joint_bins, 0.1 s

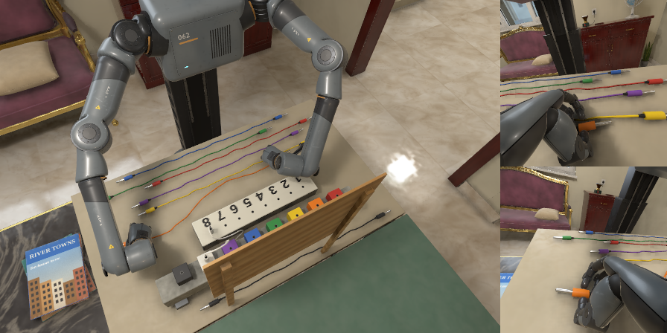R joints 52 54 -75 39 -90 101 32, 468 -454 838, -12 -41 -91, -87 48 -10, 6, tips 18 30 107, 25 61 108, 6 44 75, -13 40 67. L joints 81 34 -120 71 -51 78 66, 404 144 838, -9 42 -90, 93 37 8, 8, tips 18 -30 107, 26 -65 107, 6 -44 75, -13 -40 67. Torso joints 721. Base. Camera 931 -296 1896, -44 26 -86, 47 88 3

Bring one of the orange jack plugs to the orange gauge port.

128 128 128 128 128 128 128 7 128 129 128 128 128 128 128 128 128 128 128 128 128 128 128 128 128 128 128 23 128 128 128 128 128 128 128 128 128 128 128 128 128 128 128 128
